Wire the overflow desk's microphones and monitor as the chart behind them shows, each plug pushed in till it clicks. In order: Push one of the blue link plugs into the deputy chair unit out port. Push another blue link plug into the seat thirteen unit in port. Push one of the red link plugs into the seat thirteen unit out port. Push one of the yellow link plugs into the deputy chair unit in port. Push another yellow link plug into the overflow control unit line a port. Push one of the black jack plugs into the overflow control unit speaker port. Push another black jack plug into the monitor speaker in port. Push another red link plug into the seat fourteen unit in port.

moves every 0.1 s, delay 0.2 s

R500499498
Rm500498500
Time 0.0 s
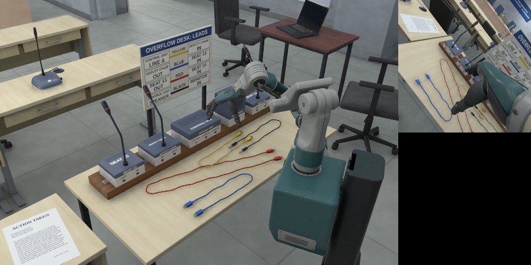C533 R522690567501600500409501540096t515488623i521606624m504606625r487607622l472604602e603690588

Ri498500500m500481499r500489501l500498501
Ri496500500m500456485r500458494l502476507
Ri495500500m502445462r502437467l506446496
Rm502459456r503449447l507439468
Ri498500500m502482469r502477457l505461455
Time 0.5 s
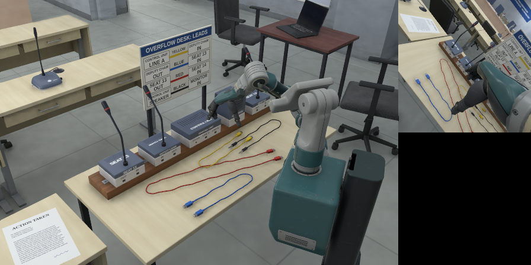C533 R522690567501600500409501540086t515488623i518605624m504572617r487577620l473589608e603690588

Rl501489465
Rm500499494r500500496l500500486
Ri500499500m500500495r500501495l500501493
R500503497499503499500t500506501i500494501
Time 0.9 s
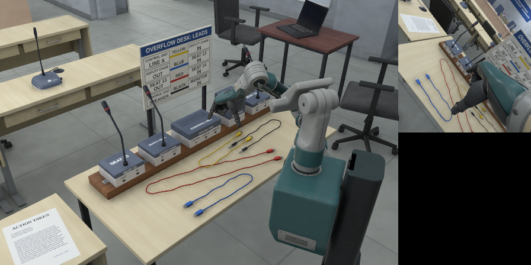C533 R522690567501600500409501540072t515488623i516605624m506543579r490540571l478538564e603690588

R499511496497508497500t500511501i500489501
R498518495495513496500t500512501i500485501r500500499e503497500
R498523495493516495500t500513500i500486500e505497500
R500525495493518495500t500513500i500487500
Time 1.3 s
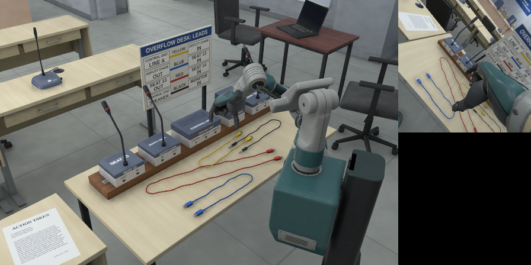C533 R522693566503600497412504547059t515496624i516596625m506544574r490541566l478539559e602691588

R500527494492518495500t500513500i500487500
R499526494492518495500t500513500i500488500
R499525494491518496500t500511500i500489500
R499526495492519497500t500510500i500495500e505498499
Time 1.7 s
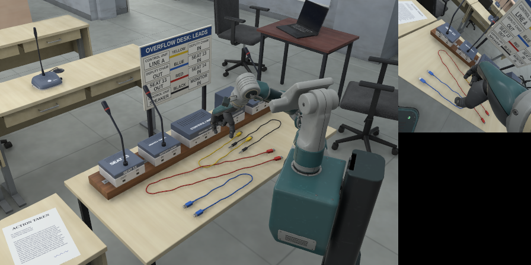C533 R522704564508599485426516566035t515511624i516579625m506543574r490540566l478539559e601692588

R500525495492519497500t500507500i500496500e507495499
R500525495492519497500t501509498i501488497m500500499r500500499l501500499e505498499
R499524495491519498500t500499500i499498500m500500501r501500500l501500500e505504499
R499524495492519498500t500506499i500495499m501500500r500500499
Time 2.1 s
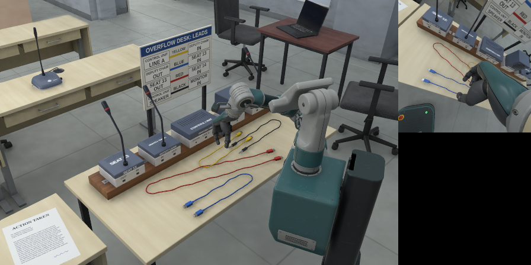C533 R522714562507596471447528580019t515523624i516571625m506543574r490540566l478539559e602692588

R500523495493519498500t501519495i502484495m500500498r500500498l500501498
R500521495493518498500t500504500i500497500m500501500r499500500l500500501
R499520495493518499500t500493502i499508502m500500501r500500501l500500501
R499519496494519499500t499487503m500500502
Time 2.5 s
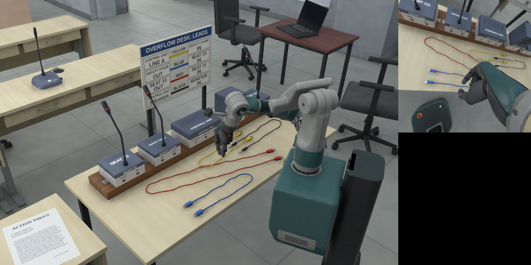C533 R521724560500592460470538587000t516536622i517556622m506543573r490540565l479539558e602695587

R499518496494519498500
R498517496494518497500
R498515496495518497500
R498513497496518498500
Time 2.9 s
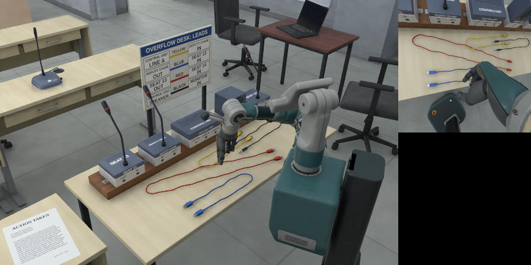C533 R520731558491588453494547588017t515525624i515569625m506543574r490540566l479539559e602697587

R498512497496517498500
R497512497495517497500
R497511497495517497500
R497509497495516497500
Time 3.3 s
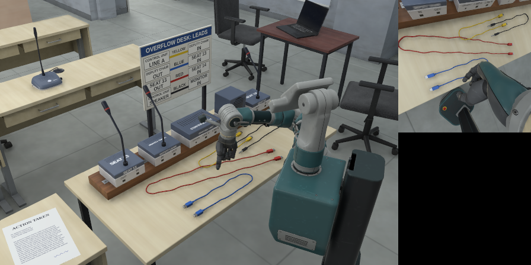C533 R519737557482585451517552584017t515524624i515569625m506543574r490540566l479539559e600700587

R497508497495516497500
R497507498495515496500
R497506498495515496500e496498501
R496505498496515497500e498495502
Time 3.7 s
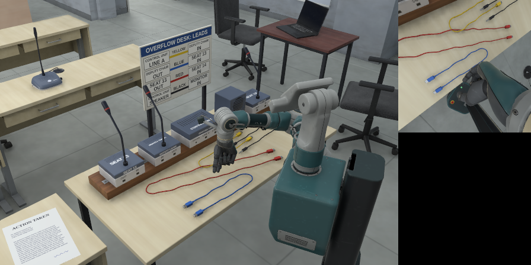C533 R517740557475583450535556575017t515524624i515569625m506543574r490540566l479539559e597704586

R496504499496515497500
R496505498495515497500
R496505498495515497500
R496505498496515497500
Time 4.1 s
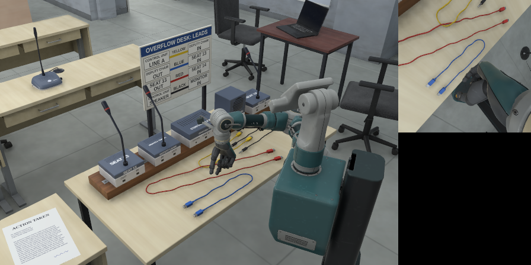C533 R515743557467581451555559560017t515524624i515569625m506543574r490540566l479539559e594704587

R495504497496514496500
R495504497496514496500e495498501
R494504497496515496500e494497501
R494503498496515496500
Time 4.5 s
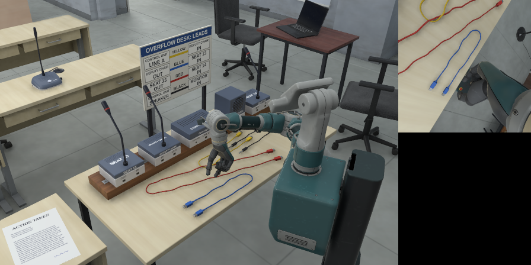C533 R513745556461580453568559544017t515524624i515569625m506543574r490540566l479539559e592706586

R494504497495515496500
R494504497496515495500
R494504496496515495500
R493503496496515494500e491503499
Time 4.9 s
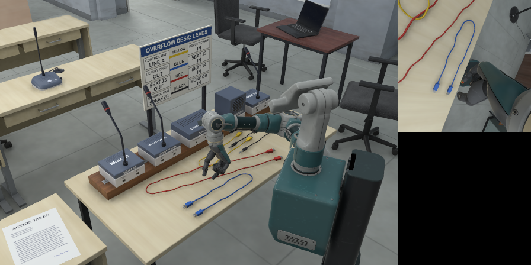C533 R510747556457579457579556524017t515524624i515569625m506543574r490540566l479539559e589707586

R493503496495515494500e493497501
R492503496495515494500e491497501
R492503496495515494500
R492503496494515493500
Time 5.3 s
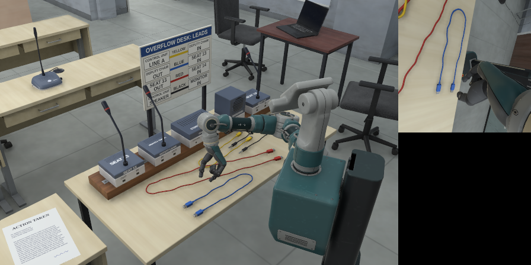C533 R507748555455580462586550504017t515524624i515569625m506543574r490540566l479539559e585708586

R491502496494515492500
R491502496493515492500
R491502496493514492500
R492503496492514492500
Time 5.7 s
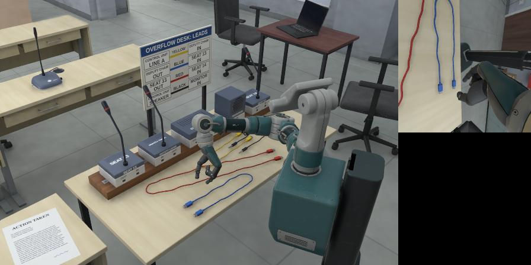C533 R503749554455582465590540481017t515524624i515569625m506543574r490540566l479539559e581709585

R491503496492515492500
R491503496491515493500
R491503497491515494500
R491504496490515494500
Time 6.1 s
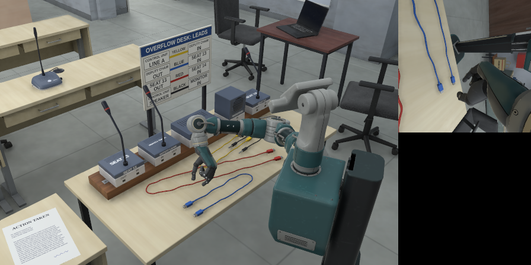C533 R500751553458583464587527459017t515524624i515569625m506543574r490540566l479539559e576712584

R491506496490516494500
R491508496490516495500
R491510496490516496500
R491516496490514497500
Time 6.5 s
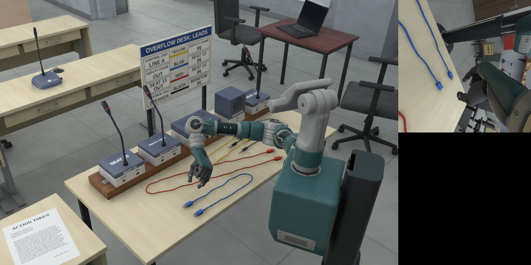C533 R496753552457582462578512438017t515524624i515569625m506543574r490540566l479539559e575714583

R492524496492511498500
R494527496495507499500
R496525496
R498518497500501500500
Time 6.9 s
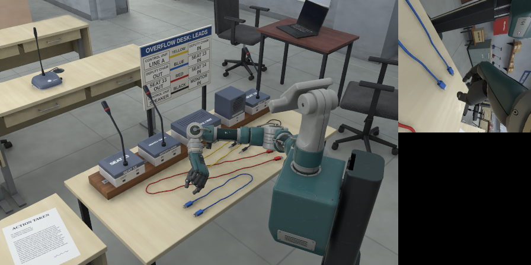C533 R492760551454579460566501425017t515524624i515569625m506543574r490540566l479539559e575719581

hold
hold
R501499499
hold
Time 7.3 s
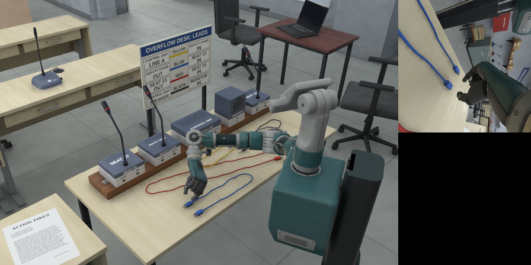C533 R491766550453579460564500424017t515524624i515569625m506543574r490540566l479539559e575722579

hold
hold
R501499498
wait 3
R502514502500499500500
R504528505500498500500
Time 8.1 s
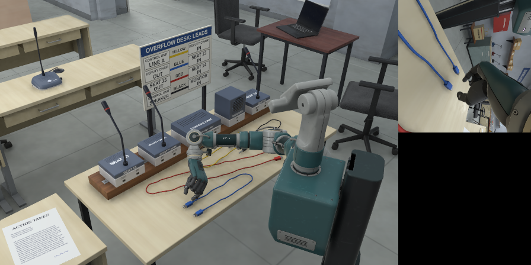C533 R491766550453579460564500424017t515524624i515569625m506543574r490540566l479539559e575722580

R504529504500498500500
R502518502
R501510499
R501506499
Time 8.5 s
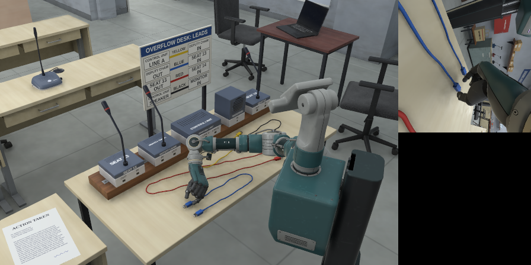C533 R492774552454579459566499425017t515524624i515569625m506543574r490540566l479539559e574724578

hold
R500500499
hold
hold
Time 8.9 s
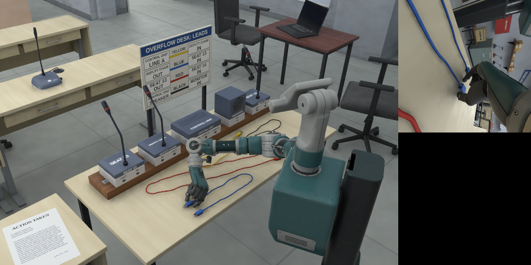C533 R492778552454579459566500425017t515524624i515569625m506543574r490540566l479539559e574725578

R500500499
R500501499
R501503499
R500499499
hold
R500499499
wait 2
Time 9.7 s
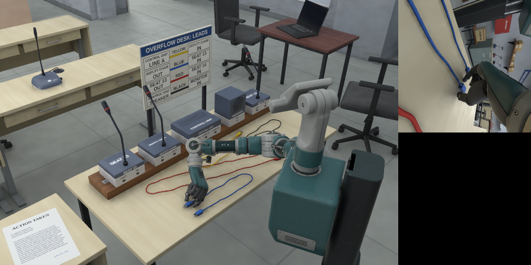C533 R492778552454579459566500425018t515524624i515569625m506543574r490540566l479539559e574725578

hold
Rt500504500i499497500
Rt500506500i499496500
R501499498i500495500
Rt500505500i501495500
Rt500504500i501495500
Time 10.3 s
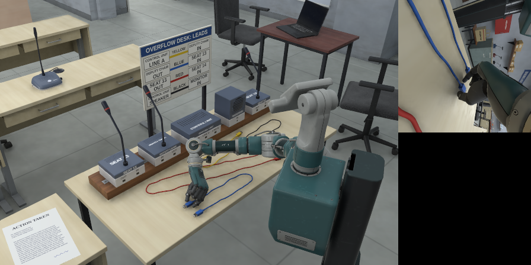C533 R492778552454579459566500425013t515527624i515567625m506543574r490540566l479539559e574725578

R500499499t500504500i500495500
Rt500504500i500495500
Rt500501500i500499500
Rt501510497i502490497m500500498r500500499l500500499
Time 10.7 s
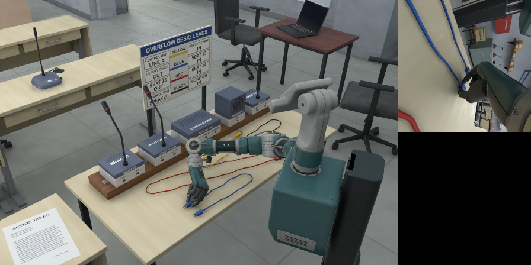C533 R492778552454579459566500425006t515532624i516562626m506543574r490540566l479539559e574725578

Rt502519493i503481492m500500497r500500497l500500497
Rt503525490i505475489m500500497l501500497
Rm500500497r500500497
Rt503525490m500500497r500500497l501501498
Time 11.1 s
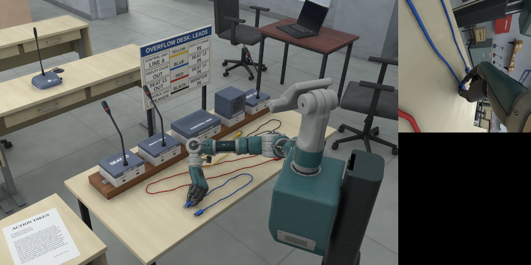C533 R492777552454579459566500425003t515534624i516560625m506544573r490540565l478539558e574725578

Ri505476489m500500497l501501498
Rm500500497r500500497l500500498
Rt502524490m500500497r500500497l500500498
R501496499
R500487500m500500497r500501497l500501498
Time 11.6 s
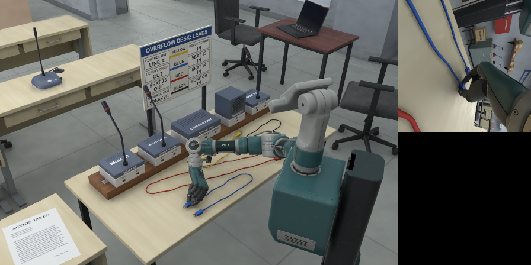C533 R492777552454579459566500425002t515534624i516559625m507544568r490540560l479540554e574725578

R499473502501501500500
R499458505501504500500
R499450509500508500500m500501498r499501499l500501499
R499455513500513501500
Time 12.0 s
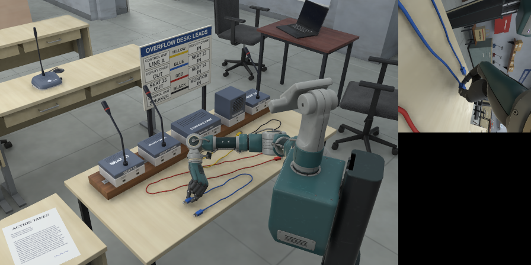C533 R492771552453579460565500424002t515535624i516559625m507544565r490541557l479541552e575723579

R500468517500517500500
R500480518500520500500m500500499r500501499
R501488518499520500500
R501493518499520501500
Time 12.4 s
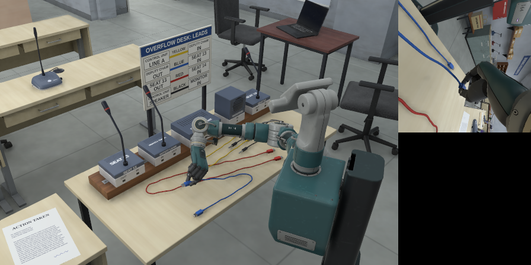C533 R491755559447579470549501413003t515535624i516559625m507545563r490542557l478541551e580716583

R501497518500520501500
R500498518501520500500
R500498517500520500500
R501497517500520501500
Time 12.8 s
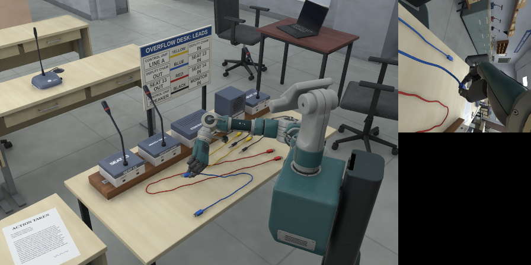C533 R491753567440579486523500403003t515535624i516559625m507545563r490542556l478542551e589712584

R501498517500520501500
R501498517500520500500
R500498517500520500500
R500497517501520501500
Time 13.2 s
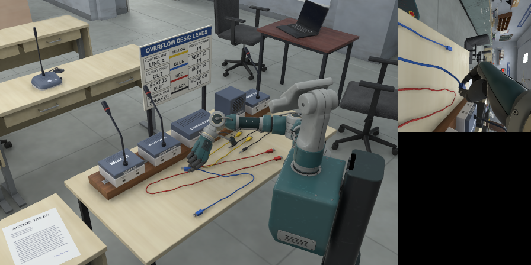C533 R491752575439579503495500400003t515535624i516559625m507545563r490542556l478542551e597708585

R501498516501520501500
R501498516500520500500
R500499516500520500500
R499498517500520500500
